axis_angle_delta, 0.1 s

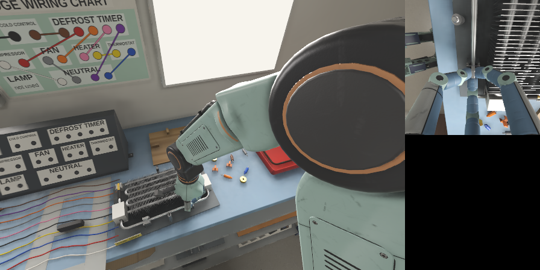R 340 136 52, 0 0 -100, 91 -42 0, 2, tips 0 -8 146, 9 5 146, -7 4 145. Base. Camera 54 185 633, 69 -22 -69, -30 -95 0

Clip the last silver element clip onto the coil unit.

position: 0.0 -0.1 -1.3; gripper: 0.0; thumb: 0.1 1.1 -0.6; index: -1.2 -1.2 -1.0; middle: 0.9 -0.5 -0.5
base: 0.0 0.0 0.0
